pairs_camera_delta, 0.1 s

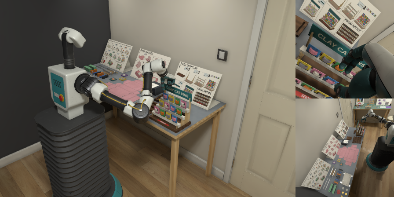R 122 -73 1650, -2 85 52, 70 -36 61, 30, tips 15 25 124, 24 69 125, 7 69 125, -10 40 66, -21 39 59. Base. Camera 1798, 0 -88 -47

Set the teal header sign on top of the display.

position x=+1 y=+0 z=+1 thumb thumb_x=+0 thumb_y=+0 thumb_z=+0 index index_x=+0 index_y=+0 index_z=+0 middle middle_x=+0 middle_y=+0 middle_z=+0 ring ring_x=+0 ring_y=+0 ring_z=+0 little little_x=+0 little_y=+0 little_z=+0 | base forward=+0 left=+0 turn_left=+0.0
